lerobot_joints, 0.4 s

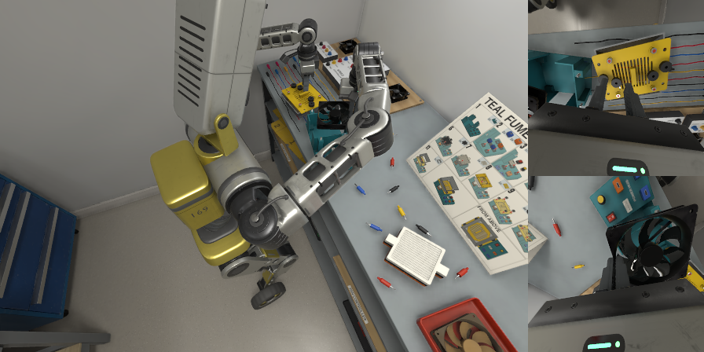R joints 106 -4 -103 53 110 -89 5, 521 36 1020, 1 -1 -100, -76 65 -2, 3. L joints 94 51 -86 89 92 -98 10, 490 282 997, 0 1 -100, 46 89 1, 30. Torso joints 396. Base. Camera -1 -421 1640, 18 53 -83, 88 -47 -10
{"right_j1.pos": 106.2, "right_j2.pos": -3.5, "right_j3.pos": -103.4, "right_j4.pos": 53.2, "right_j5.pos": 110.4, "right_j6.pos": -88.7, "right_j7.pos": 5.3, "right_grip.pos": 3, "left_j1.pos": 94.3, "left_j2.pos": 50.9, "left_j3.pos": -85.8, "left_j4.pos": 88.6, "left_j5.pos": 92.3, "left_j6.pos": -97.8, "left_j7.pos": 10.4, "left_grip.pos": 27, "t1.pos": 396.3, "forward.pos": 0.0, "left.pos": 0.0, "turn_left.pos": 0.0}

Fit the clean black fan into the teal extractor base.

{"right_j1.pos": 101.8, "right_j2.pos": -13.6, "right_j3.pos": -102.0, "right_j4.pos": 38.2, "right_j5.pos": 107.5, "right_j6.pos": -89.4, "right_j7.pos": -13.5, "right_grip.pos": 0, "left_j1.pos": 94.3, "left_j2.pos": 50.9, "left_j3.pos": -85.8, "left_j4.pos": 88.6, "left_j5.pos": 92.3, "left_j6.pos": -97.8, "left_j7.pos": 10.4, "left_grip.pos": 27, "t1.pos": 396.3, "forward.pos": 0.0, "left.pos": 0.0, "turn_left.pos": 0.0}
